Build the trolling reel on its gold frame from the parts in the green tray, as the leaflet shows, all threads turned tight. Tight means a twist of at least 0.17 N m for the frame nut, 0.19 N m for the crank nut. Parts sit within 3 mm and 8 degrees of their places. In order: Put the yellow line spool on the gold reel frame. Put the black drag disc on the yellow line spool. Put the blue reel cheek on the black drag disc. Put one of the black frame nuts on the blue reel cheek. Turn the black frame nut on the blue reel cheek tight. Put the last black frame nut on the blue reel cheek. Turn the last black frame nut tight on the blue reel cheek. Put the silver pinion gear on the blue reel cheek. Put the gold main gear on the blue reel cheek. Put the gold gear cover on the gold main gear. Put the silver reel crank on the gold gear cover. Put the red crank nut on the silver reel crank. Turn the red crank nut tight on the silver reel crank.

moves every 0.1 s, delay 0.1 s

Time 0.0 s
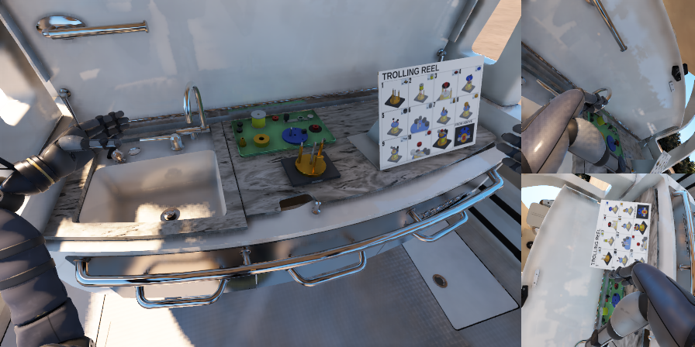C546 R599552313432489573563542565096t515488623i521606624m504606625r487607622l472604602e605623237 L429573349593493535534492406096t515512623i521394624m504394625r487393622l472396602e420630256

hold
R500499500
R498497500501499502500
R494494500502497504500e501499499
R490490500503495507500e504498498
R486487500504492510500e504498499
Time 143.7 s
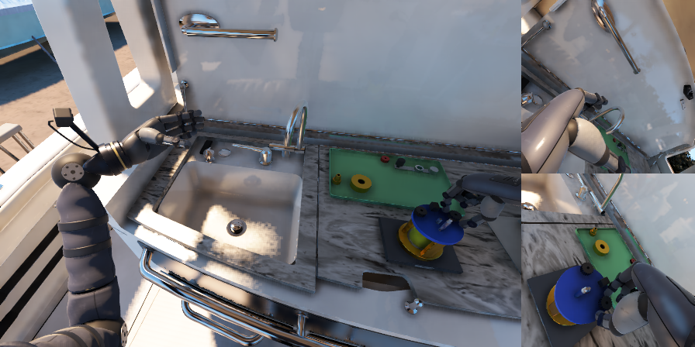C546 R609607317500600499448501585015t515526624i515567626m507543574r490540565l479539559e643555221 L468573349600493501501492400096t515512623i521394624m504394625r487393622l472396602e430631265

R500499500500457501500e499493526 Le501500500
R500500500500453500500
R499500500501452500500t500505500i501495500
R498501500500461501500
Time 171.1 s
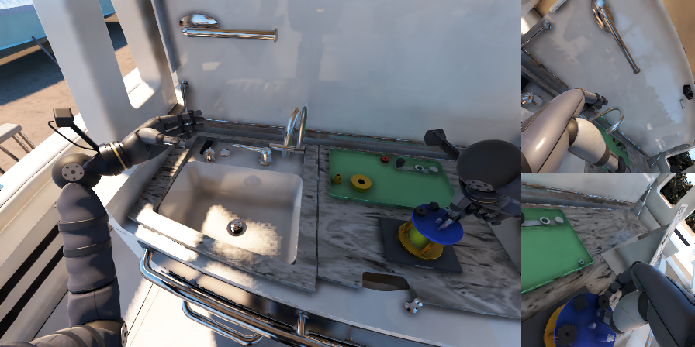C546 R610608317500600500594500535009t514530624i515563624m507545563r490543556l478542551e639548247 L468573349600493501501492400096t515512623i521394624m504394625r487393622l472396602e430631265

R499499501500460501500
R500498499500455500500
R500498499500454500500
R500499500500454501500
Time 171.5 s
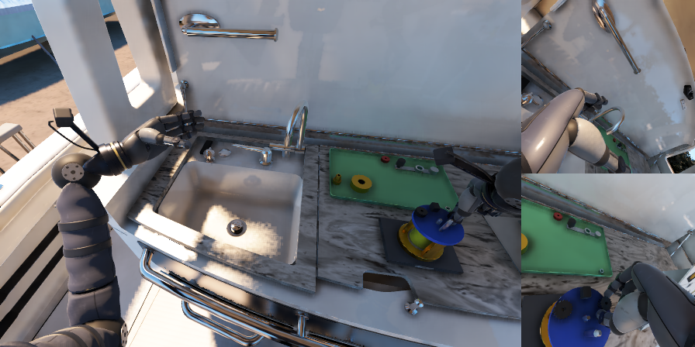C546 R609607317500600499564501577012t514528624i515565625m507545563r490543556l478542551e642551233 L468573348600493501500492400096t515512623i521394624m504394625r487393622l472396602e430631265

R500500500501454501500
R500500500501456501500
R500500500500459501500
R500501501501466501500
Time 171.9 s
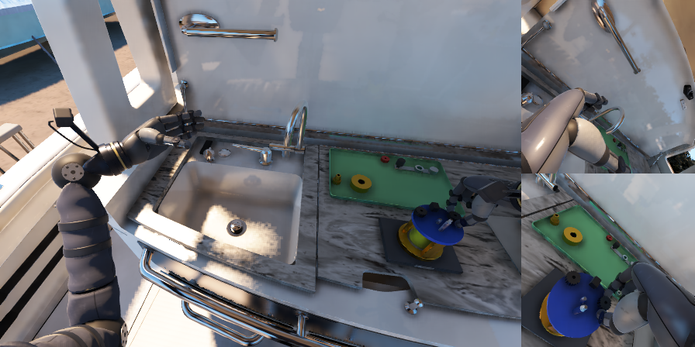C546 R609607317501600499501501600012t514529624i515565625m507545563r490543556l478542551e642555220 L468573348600493501500492400096t515512623i521394624m504394625r487393622l472396602e430631265

R500502501501475501500t501502500i500503500m500499506r500498505l501498504
R500502500501485501500t501505501i500503501m499498511r500497511l501498509
Rt500505500
R500501500500499500500t501509497i501492498r500499505l500500504
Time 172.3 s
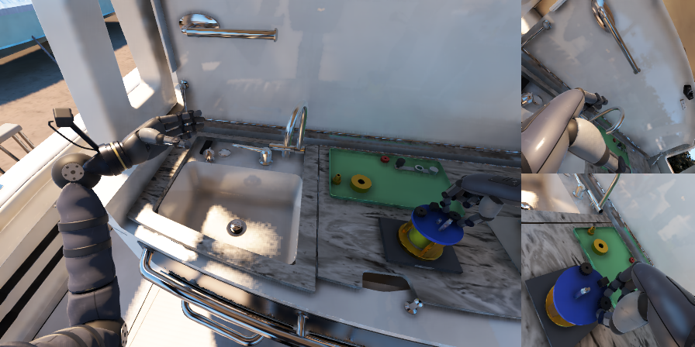C546 R609608317500600500462500593012t515529625i515567625m507544569r490541561l479540555e643555220 L468573348600493501501492400096t515512623i521394624m504394625r487393622l472396602e430631265

R500502501t502521492i503478493m500501498r500500498l500500498
Rt504531486i505469487m500500497
Rt504532485m500500497r500500497
R500501501500504500500t504533485i505472487m500500497r500500497l501501498
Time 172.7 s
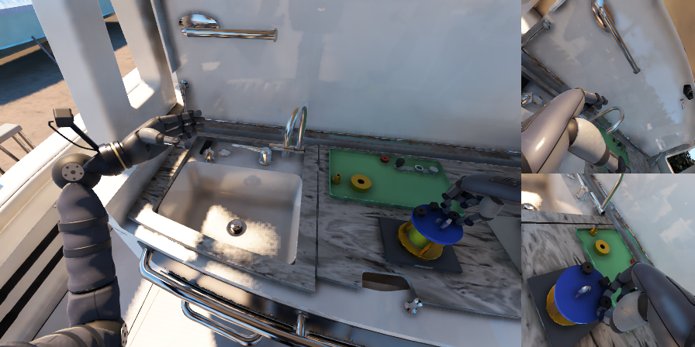C546 R609608317500600500461500592006t515532624i516562624m506543571r490540563l479539557e642555220 L468573349600493501501492400096t515512623i521394624m504394625r487393622l472396602e430631265

R500501501500509500500m500500497l501501498
R500501501500514500500t505532486m500500497r500500497l501501498
R500501501500518500500m500500497r500500497l500500498
R501501501500518500500
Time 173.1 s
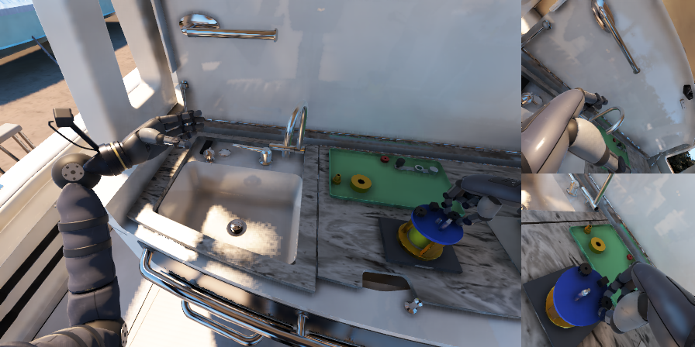C546 R609608317500600500476500597006t512532624i516562624m506543567r490540560l479540555e643555219 L468573349600493501501492400096t515512623i521394624m504394625r487393622l472396602e430631265

R501501501500516500500t509532485m500500497r500501497l500500498
R501501501500513500500
R501501501500511500500
R501501501500509500500t510532485i505473488m500501499r500501499l500501499
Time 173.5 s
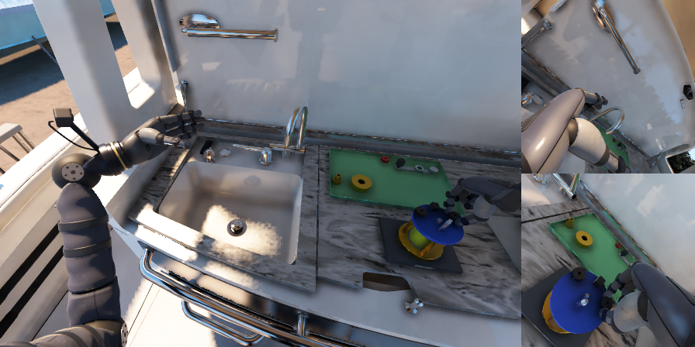C546 R609608317500600500497500600005t511533623i516562624m506544564r490541557l479540552e643555220 L468573349600493501501492400096t515512623i521394624m504394625r487393622l472396602e430631265

R501500501501508500500
R501500501500508499500
R501501501500508499500t511532485m500501499r499501499l500501499
R501500501500508500500
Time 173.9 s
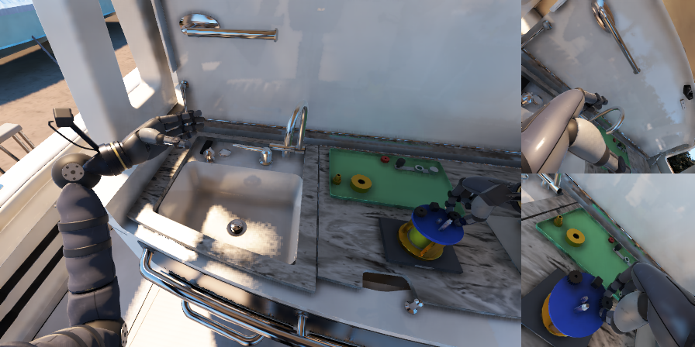C546 R609608317500600500507500600006t511533623i516562624m506544563r490542557l478541552e643555220 L468573349600493501501492400096t515512623i521394624m504394625r487393622l472396602e430631265

R501500501500508500500
R501501501500508500500
R501501500500509500500
R501500500500509500500
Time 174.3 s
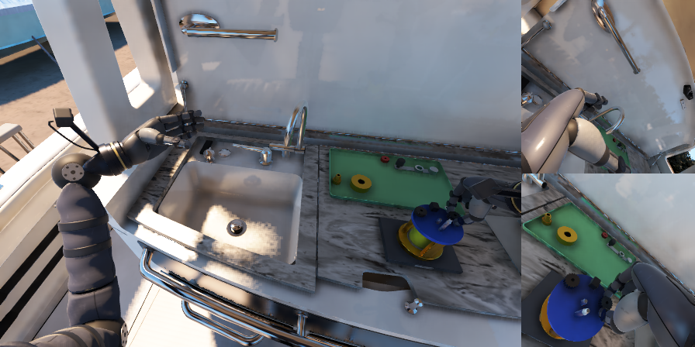C546 R609608317500600500520500598006t512532623i516562624m506545562r490542556l478542551e643555222 L468573349600493501501492400096t515512623i521394624m504394625r487393622l472396602e430631265

R501500501500508500500t511533485r500501500
R501501501500505500500
hold
hold
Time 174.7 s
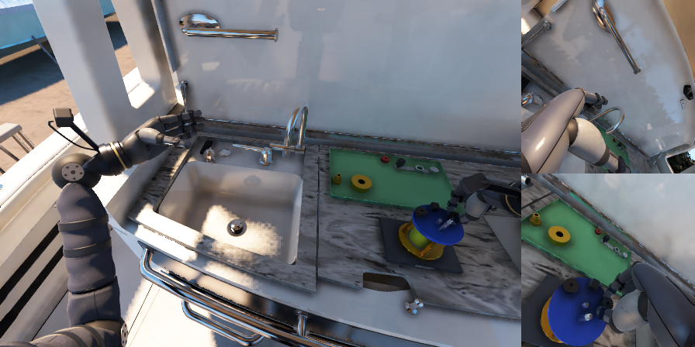C546 R609608317500600500529500596006t517533624i516561624m506545562r490543556l478542551e643554223 L468573348600493501501492400096t515512623i521394624m504394625r487393622l472396602e430631265

R504501499500504499500t500530486i506472487
R502501496499507500500t495512494i505476488
R501500495499508500500
R501500495500508500500i505476488 L500499498
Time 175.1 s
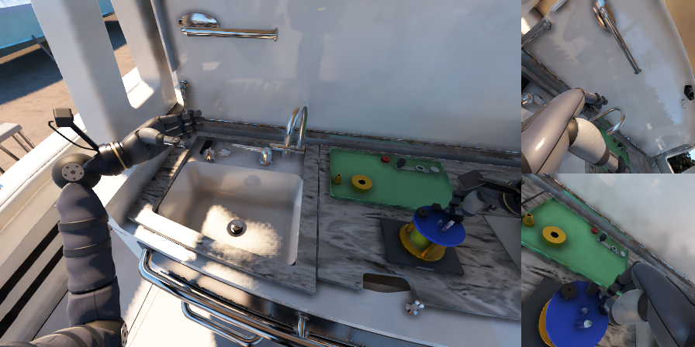C546 R609608318500600500535500594000t525554616i517555622m506545562r490543556l478542551e643554225 L468574348600493501501492400096t515512623i521394624m504394625r487393622l472396602e430631265

R501500495500507500500t494512494
R501500495499506500500i505475487
Rt494513494
Rt494513493i505474487
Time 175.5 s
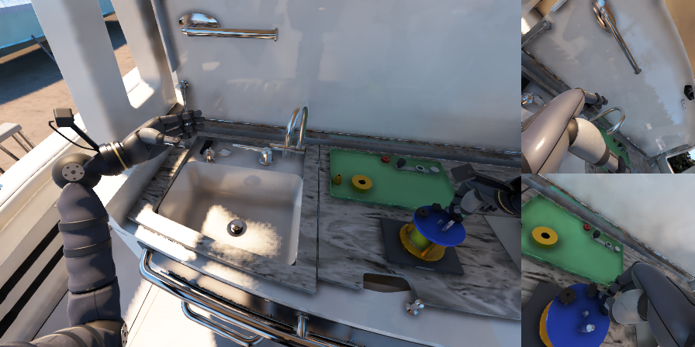C546 R609608318500600500544500590000t525554617i517555623m506545562r490543556l478542551e643554226 L468574348600493501501492400096t515512623i521394624m504394625r487393622l472396602e430631264

R500499498500500500500i505474486
Rt494513492i505473486
Rt495513491i505474486
hold
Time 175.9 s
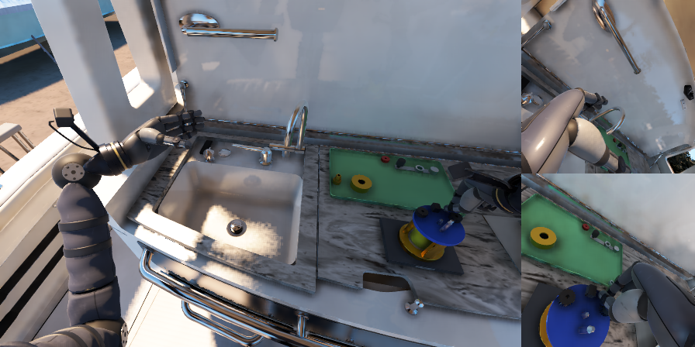C546 R609608319500600501544500590000t526555617i517554623m506545562r490543556l478542551e642554227 L468573348600493501501492400096t515512623i521394624m504394625r487393622l472396602e430631265

Ri504475487
Rt495511492i504477488r500500499
Rt494504497i502484494m500501498r500501498l500501498
Rt490482506i496509504m500499500r500500499l500499500
Rt491485506m500498513r500497511l501497509
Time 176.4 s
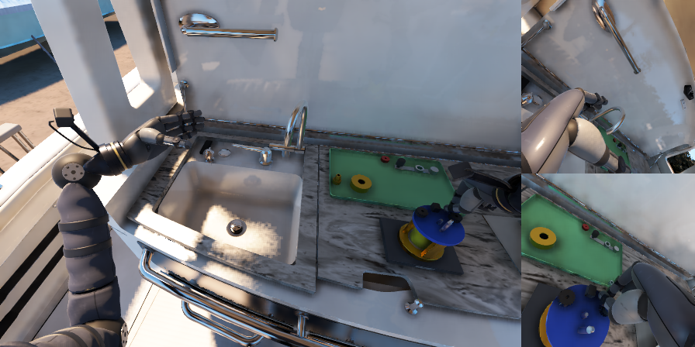C546 R609607319500600501544500590000t526553617i516554624m506546561r490543555l478543550e643554227 L468574348600493501501492400096t515512623i521394624m504394625r487393622l472396602e430631265

Rt492487505
Rt491480505i498504501m500500507r500499506l501499505
Rt489469504i498510500m500500502r500500502l500500502
R502500496t487465505i498510501m500500501r500500501
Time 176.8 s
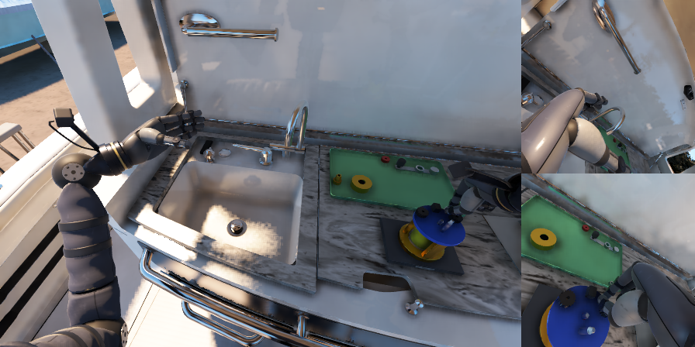C546 R609607319500600501544499590000t523544619i515565628m506543573r490540564l479540558e643554227 L468574348600493501501492400096t515512623i521394624m504394625r487393622l472396602e430631265

R502499495t485465504i498508500r500500502
R502496497t490482501i499502500
R500494499t501504501i499498499
R499493501500498500500t505512500i499500499
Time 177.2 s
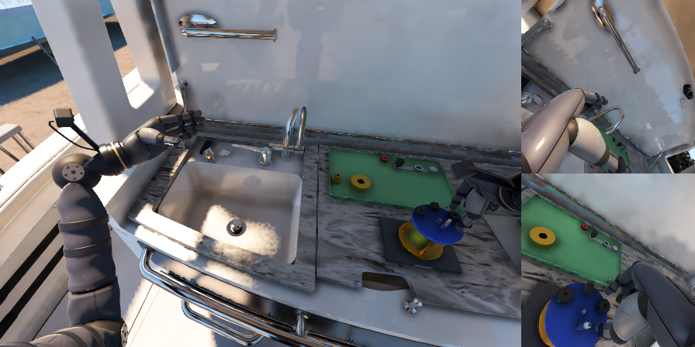C546 R609606318500600500544500590031t510512624i514571628m506543574r490540566l478539559e642554227 L468573349600493501501492400096t515512623i521394624m504394625r487393622l472396602e430631265

R498492501500492500500t505513500i499500499
R499493500500483500500t503507500 L499500499
R500496500500471500500
R501498500500462500500i499500500
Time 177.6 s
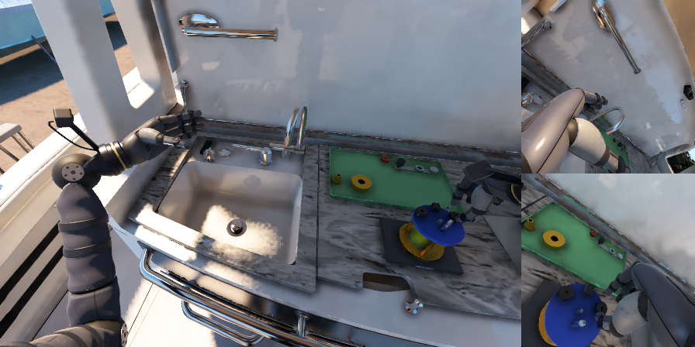C546 R609603318500600500519500598018t515524624i514571627m506543574r490540566l478539559e643554223 L468573348600493501500492400096t515512623i521394624m504394625r487393622l472396602e430631265

R501499499500459500500 L501500501
R501499500500460501500
R500500501500467501500
R500500501501476500500t500501500
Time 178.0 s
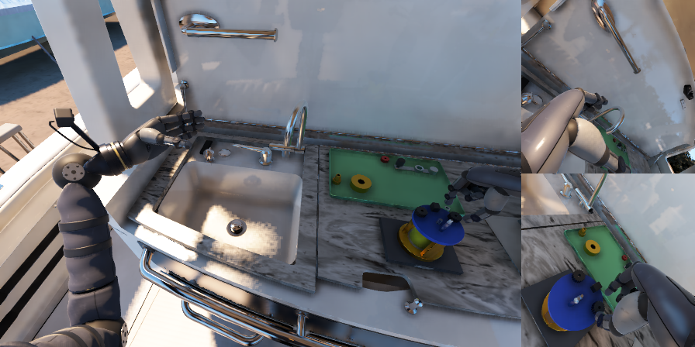C546 R609603318500600500463500593018t515525624i514571627m506543574r490540566l478539559e643555220 L468573349600493501501492400096t515512623i521394624m504394625r487393622l472396602e430631265

R500500500501487500500
hold
R499500499500499500500
hold
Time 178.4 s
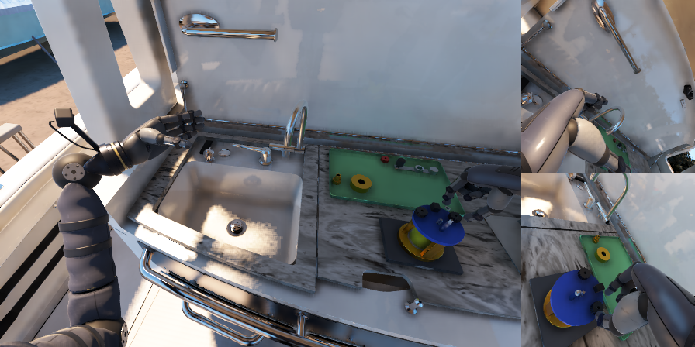C546 R609603318500600501452499588017t515525624i514571627m506543574r490540566l478539559e643555221 L468573349600493501501492400096t515512623i521394624m504394625r487393622l472396602e430631265

R500500500
hold
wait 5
R501501497
R502504495
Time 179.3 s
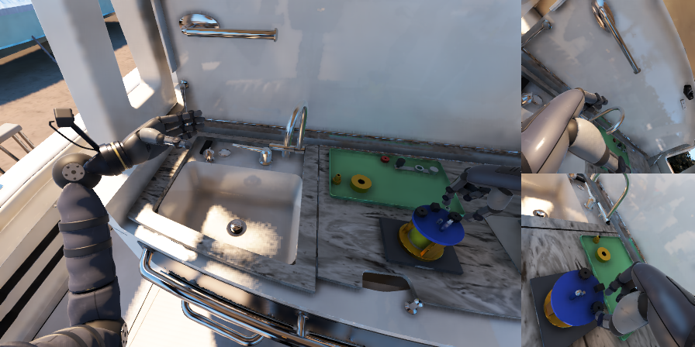C546 R609603318500600500452500588017t515525624i514571627m506543574r490540566l478539559e643555221 L468573349600493501501492400096t515512623i521394624m504394625r487393622l472396602e430631265

R501506496500501500500
R500507498500502500500
R500508500500503500500
R500508500500504500500
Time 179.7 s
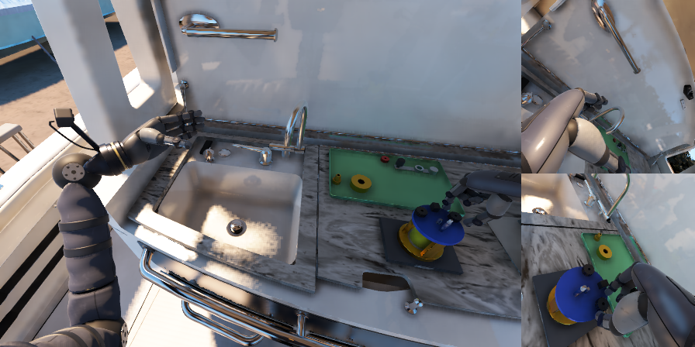C546 R609606317500600501454499589017t515525624i514571627m506543574r490540566l478539559e642555219 L468573349600493501501492400096t515512623i521394624m504394625r487393622l472396602e430631265

R500506500500505500500
R500504500500505500500
hold
Ri500500499 L500500500
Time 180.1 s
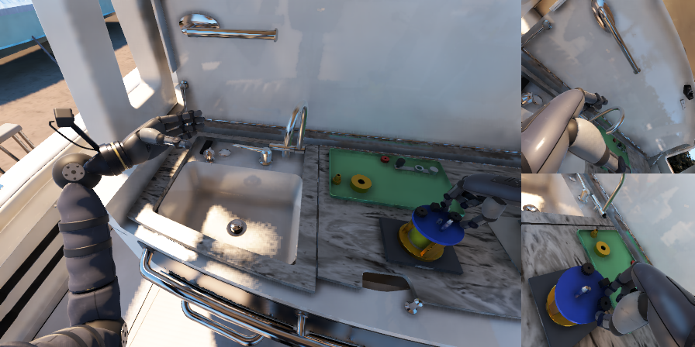C546 R609607317500600501460499592017t515525624i514571627m506543574r490540566l478539559e643555219 L468573349600493501501492400096t515512623i521394624m504394625r487393622l472396602e430631265

Ri500499499
Ri500499498
R501502499i500498498
hold
R502502499
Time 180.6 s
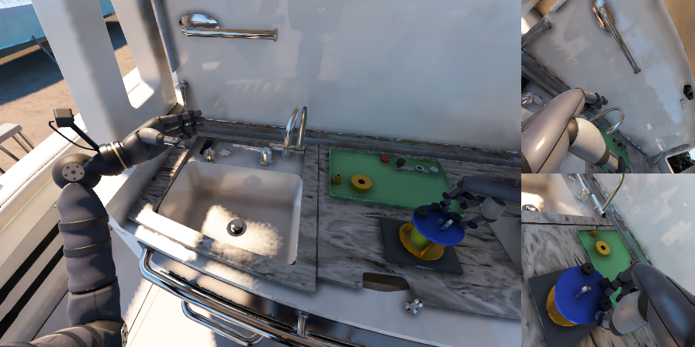C546 R610608317500600501460499592015t515526624i515569625m506543574r490540566l478539559e643555219 L468573349600493501501492400096t515512623i521394624m504394625r487393622l472396602e430631265

Rt500503500i499499502
Rt500504500
Rt499504500i499497501
R501503500t499504500i500492500
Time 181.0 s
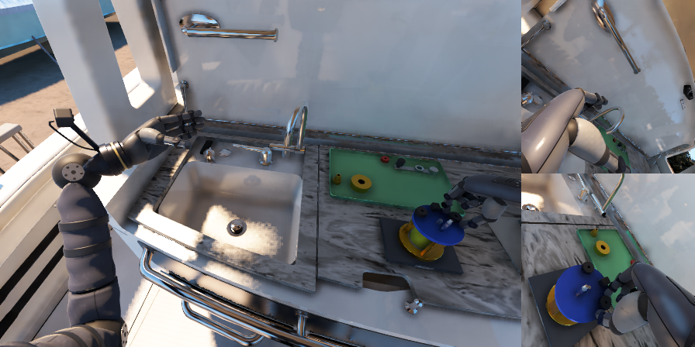C546 R610607317500600501460499592011t516529624i514567627m506543574r490540566l478539559e643555219 L468573349600493501501492400096t515512623i521394624m504394625r487393622l472396602e430631265

Rt500504500i501490500
Rt500499500i501489499
Ri501488499
R501504499t501514496i503480494m500500499r500500499l501500499
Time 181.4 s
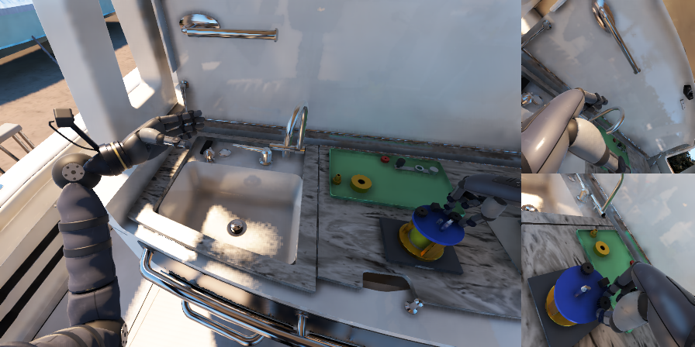C546 R610607317499600501460499592009t515530625i515563628m506543574r490540566l478539559e643555219 L468573349600493501501492400096t515512623i521394624m504394625r487393622l472396602e430631265

Rt503528490i506469487m500500497r500500497l501500497
Rt504538483i508461479
Rt505537483m500500497r500500497
R501503498499505499500m500500497r500500497l501500498
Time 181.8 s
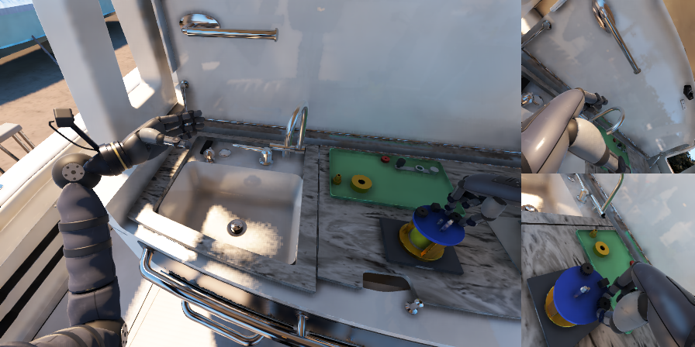C546 R610607317499600501460498592006t514530624i515560627m506543572r490540563l479539557e643555219 L468573349600493501501492400096t515512623i521394624m504394625r487393622l472396602e430631265

R501503498498510500500t506536484m500500497l501501498
R502503498498514500500t506535484m500500497r500500497l500501498
R502504498499517499500
R502503498499517499500t509536484m500500497r500501497l500500498
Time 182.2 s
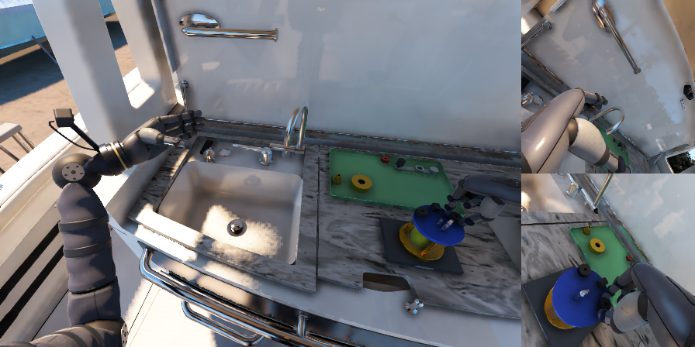C546 R610607317499600501475499597006t511530624i516560627m506544568r490540560l479540554e643555218 L468573349600493501501492400096t515512623i521394624m504394625r487393622l472396602e430631265

R503503498499515500500
R503503498499511500500t513535484m500500497r500501498l500501498
R503503497499508499500
R501503497499507499500t513536483i507464480m500501498r500501498l500501499
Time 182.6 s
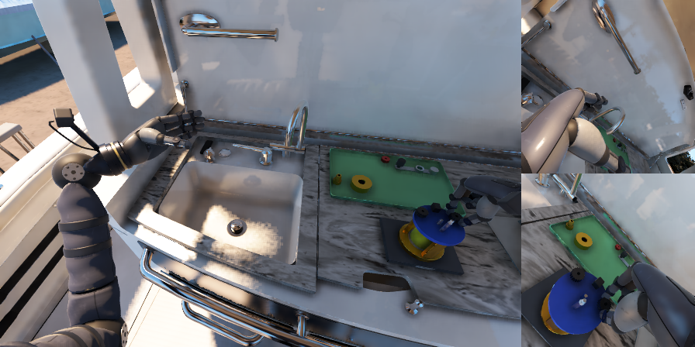C546 R610607317499600501493499600006t510531624i516559627m507544565r490541558l479541552e643555218 L468574349600493501501492400096t515512623i521394624m504394625r487393622l472396602e430631265

R501503497499507500500
R500503497499506500500
R500503497498506500500
R500503497498507500500t514535484i507463481r499501500
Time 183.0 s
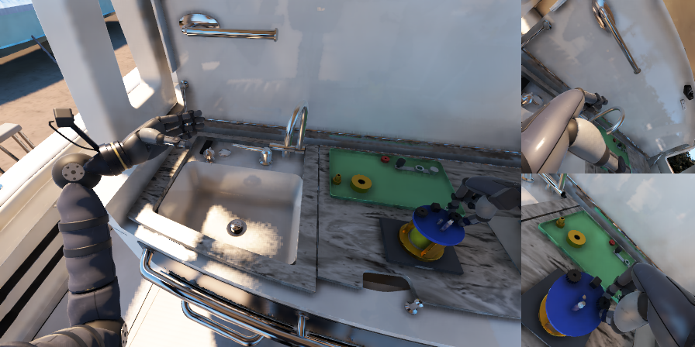C546 R610607317500600502502498600006t510532624i516560627m507545563r490542556l478542551e643555218 L468573349600493501501492400096t515512623i521394624m504394625r487393622l472396602e430631265

R500503497499507500500
R500503497499507500500
R500503497498507499500t516535484
R500503498498507499500
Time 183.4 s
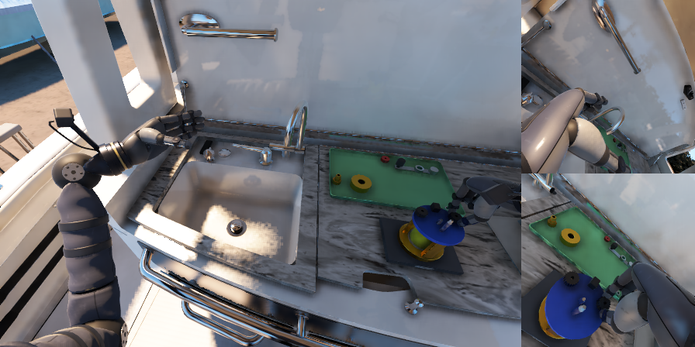C546 R610607317499600502513499599006t511531624i516560627m507545563r490543556l478542551e643555219 L468573349600493501501492400096t515512623i521394624m504394625r487393622l472396602e430631265

R501503498499507500500
R501503497499507500500
R501503498499506500500t510527489i504471487
Rt504510498i501489497
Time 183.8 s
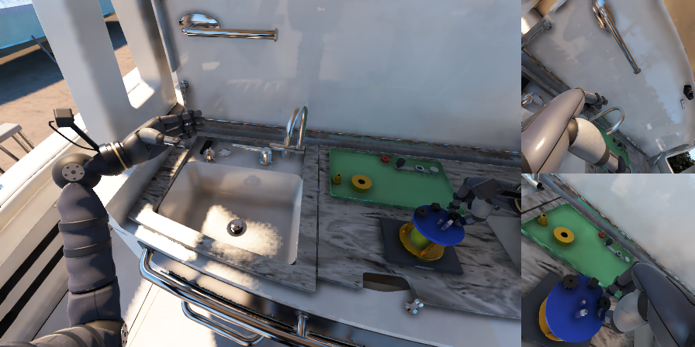C546 R610607317500600501521499598006t513531624i517560627m507545563r490543556l478542551e643555220 L468573349600493501501492400096t515512623i521394624m504394625r487393622l472396602e430631265

R501503498498500500500t500499500i499501500
R501504498498498500500t500498500i499502500
R501504498499498500500t500497500i499503500
Rt501496500i500504500
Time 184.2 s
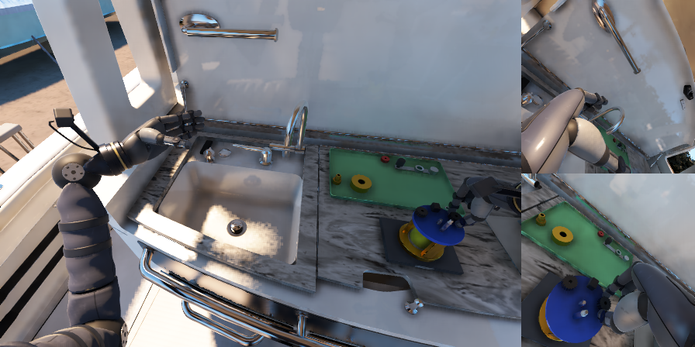C546 R610607317500600501521499598009t512529624i516562627m507545563r490543556l478542551e643555221 L468573349600493501501492400096t515512623i521394624m504394625r487393622l472396602e430631265

Rt502493500i499509498m500500502r500499502l500499501
Rt502497500m500499507r500498506l501498505
Rt502500500i498507498m500500507r500498506l500499504
Rt501506500i498498499m500499508r500499507l501499507
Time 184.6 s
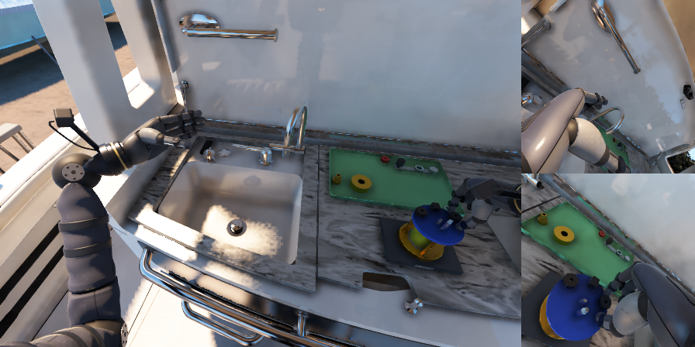C546 R610608317500600501521499598018t514524624i516570625m507544568r490541560l479540554e643555220 L468573349600493501501492400096t515512623i521394624m504394625r487393622l472396602e430631265

Ri500497500
Rr500500503
R501503501t500506500i500498501
Ri500497501
